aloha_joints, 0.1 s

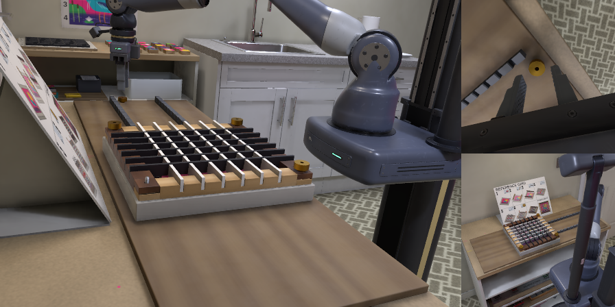R joints 38 71 30 0 80 -19, 576 -406 62, -1 0 -100, -32 -95 0, 37. Torso joints 534. Base. Camera 740 858 329, -35 -87 -34, -94 34 9
[0.665, 1.230, 0.528, -0.006, 1.391, -0.336, 0.34, 0.534, 0.000, 0.000, 0.000]

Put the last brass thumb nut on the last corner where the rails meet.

[0.667, 1.244, 0.543, 0.004, 1.356, -0.340, 0.34, 0.534, 0.000, 0.000, 0.000]
